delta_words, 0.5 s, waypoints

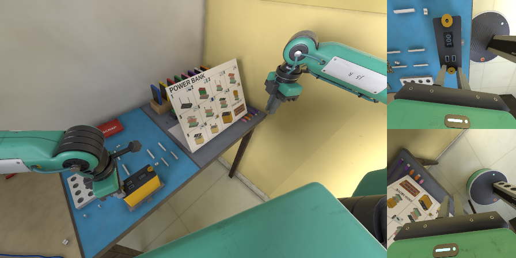R 285 347 426, 0 100 0, 20 0 -98, 11. L -222 450 174, 0 100 0, 45 0 -89, 27. Base. Camera 559, 0 73 69, 100 0 0

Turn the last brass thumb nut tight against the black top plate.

R right 0 tipaway 1 L right 1 ccw 43 B500500500
